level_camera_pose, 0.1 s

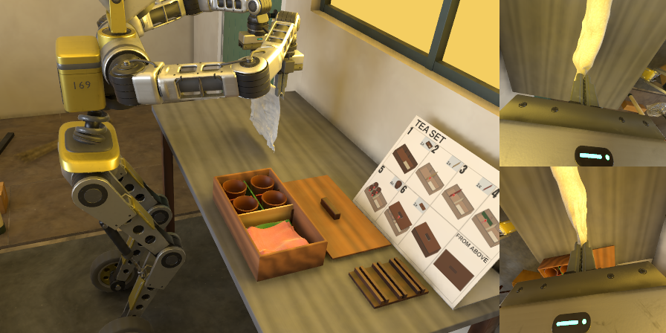R 129 565 1324, 0 100 0, 93 0 37, 2. L 54 564 1511, 0 100 0, -93 0 -37, 2. Base. Camera 803, 4 53 84, 100 -7 0
R532641581500600500593500537002 L514641628500600500407500463002 B500500500

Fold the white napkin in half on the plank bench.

R531645580500600500593500537000 L512645628500600501407500463004
